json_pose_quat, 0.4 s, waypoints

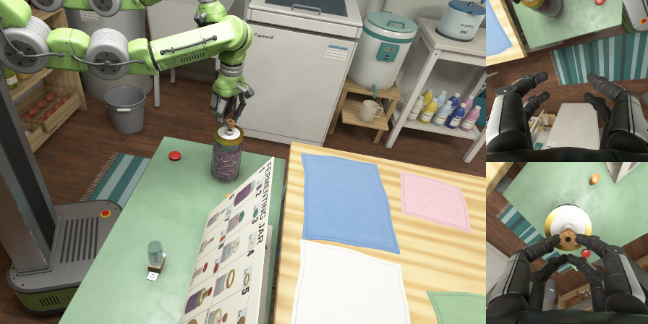R 608 -209 217, 0 0 -100, -86 -50 0, 19, tips 18 -15 146, 18 19 146, -18 5 146, -18 -5 146. L 617 9 329, 22 -12 -97, -76 60 -24, 60, tips 18 38 147, 18 -37 146, -18 -37 146, -18 37 146. Base. Camera 384 -1029 802, 25 70 -66, 96 -25 11
{"right": {"position": [0.608, -0.209, 0.217], "rotation": [0.001, -0.867, 0.499, -0.001], "gripper": 0.019, "thumb": [0.018, -0.015, 0.146], "index": [0.018, 0.019, 0.146], "middle": [-0.018, 0.005, 0.146], "ring": [-0.018, -0.005, 0.146]}, "left": {"position": [0.617, 0.009, 0.329], "rotation": [0.073, -0.435, 0.892, -0.101], "gripper": 0.060, "thumb": [0.018, 0.038, 0.147], "index": [0.018, -0.037, 0.146], "middle": [-0.018, -0.037, 0.146], "ring": [-0.018, 0.037, 0.146]}, "base": [0.000, 0.000, 0.000]}

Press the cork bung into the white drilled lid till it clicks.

{"right": {"position": [0.607, -0.209, 0.214], "gripper": 0.004, "thumb": [0.018, 0.007, 0.136], "index": [0.018, -0.012, 0.130], "middle": [-0.018, -0.024, 0.127], "ring": [-0.018, 0.024, 0.127]}, "left": {"index": [0.018, -0.038, 0.146], "middle": [-0.018, -0.038, 0.146], "ring": [-0.018, 0.038, 0.146]}}
